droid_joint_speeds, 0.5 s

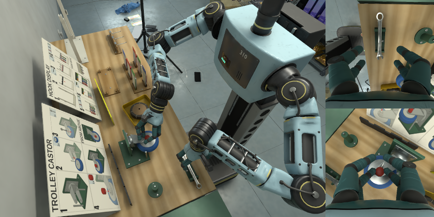R joints 59 23 -79 103 35 -66 136, 513 52 918, 52 36 -78, 57 -82 0, 14, tips 18 -15 131, 19 15 131, -19 17 131, -19 -17 131. L joints 46 60 -56 128 70 -98 -120, 370 214 922, 0 0 -100, 100 1 0, 70, tips 19 43 129, 19 -43 129, -19 -43 129, -19 43 130. Torso joints 721. Base. Camera 596 440 1672, -23 -54 -81, -93 38 1

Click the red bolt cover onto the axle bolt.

[0.00, 0.00, 0.00, 0.00, 0.00, 0.00, 0.00, 0.75, 0.000, -0.015, -0.001, 0.000, 0.015, 0.000, 0.000, 0.015, 0.001, 0.000, -0.016, 0.000, 0.00, 0.00, 0.00, 0.00, 0.00, 0.00, 0.00, 0.38, 0.000, 0.000, 0.000, 0.000, 0.000, 0.000, 0.000, 0.000, 0.000, 0.000, 0.000, 0.000, 0.000, 0.000, 0.000, 0.000]
